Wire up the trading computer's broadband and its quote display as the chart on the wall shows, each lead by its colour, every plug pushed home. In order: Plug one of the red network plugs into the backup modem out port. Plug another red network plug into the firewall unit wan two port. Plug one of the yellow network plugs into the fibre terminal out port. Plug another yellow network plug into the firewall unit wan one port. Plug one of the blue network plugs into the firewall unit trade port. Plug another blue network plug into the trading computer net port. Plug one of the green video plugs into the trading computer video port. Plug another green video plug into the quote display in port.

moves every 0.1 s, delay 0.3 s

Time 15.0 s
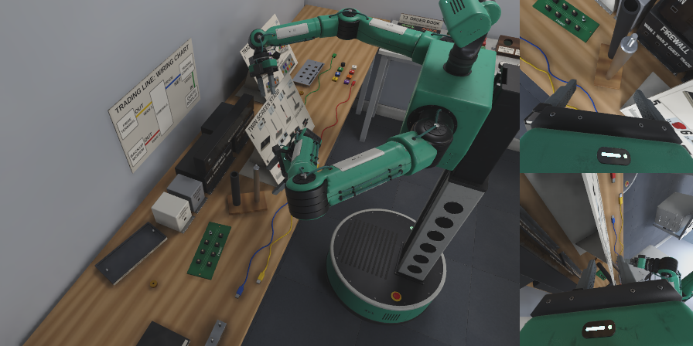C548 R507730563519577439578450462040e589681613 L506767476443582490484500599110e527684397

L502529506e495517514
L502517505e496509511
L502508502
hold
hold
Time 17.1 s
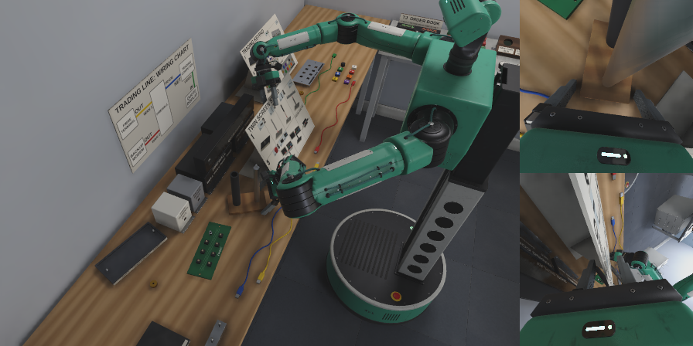C548 R510739556521577439579450464040e589685613 L496795478443582492485500599110e524696406

L501499501500501500490
R501498501499500501500 L501499501500500500490
L501499501500500500490
hold
hold
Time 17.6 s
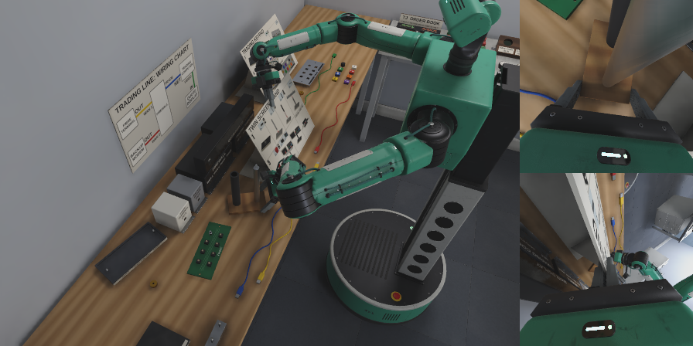C548 R510739556521577439578450463003e589685613 L496795478444582492486500599089e524696406

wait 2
L502499500500499500500
R502498501499499501500 L503499500500497500500
R504497503499498501500 L504498500500494500500
R506497504499498501500 L505498500500491500500
R508497506499497501500 L505498500500489500500
R510497508500496500500 L505498500500488500500
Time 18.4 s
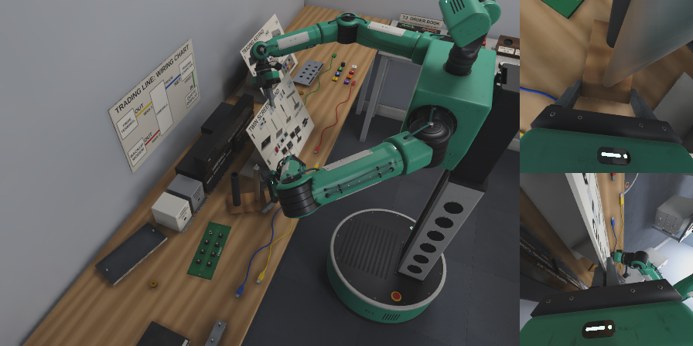C548 R511739556521577439579450464003e589685613 L497795478444582489481500598089e524696407

R511498509500495500500 L505498500500488500500
R510499509499496500500e501497502 L505499500500489500500
R509499507499497500500e501499501 L505499500500490500500e497503510
R507499505500498501500 L504499500500490500500e497501510
R505500503 L503499500500492500500
